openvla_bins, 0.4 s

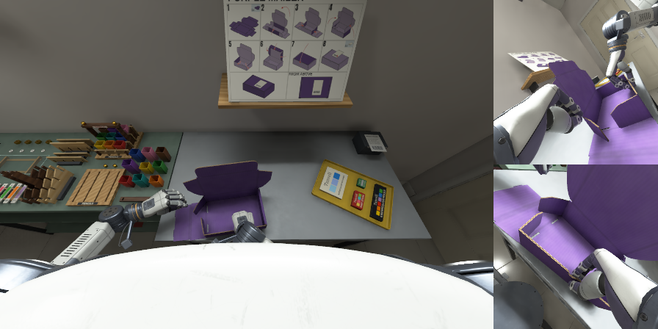R -27 266 668, 4 67 74, -26 -71 66, 0, tips 16 39 124, 20 52 126, 5 51 124, -13 48 122, -28 49 109. L -253 162 659, 65 17 74, -63 65 41, 0, tips 14 -43 124, 21 -51 126, 4 -49 125, -13 -51 121, -28 -53 109. Base. Head 0 57. Camera 1548, 0 -54 -84

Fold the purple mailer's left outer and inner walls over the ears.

146 123 131 128 132 134 1 128 128 128 128 128 128 128 128 128 128 128 128 128 128 128 136 119 135 126 124 122 0 128 130 128 128 127 128 128 128 128 128 128 128 128 128 128 128 128 128 128 128
